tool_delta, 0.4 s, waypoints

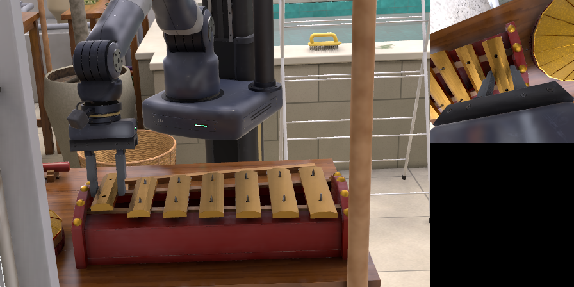R -211 477 1128, 0 99 -16, -100 1 2, 37. Base. Camera 585, -2 34 94, 100 5 0

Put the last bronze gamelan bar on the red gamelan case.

R498500508500500500480 B500500500
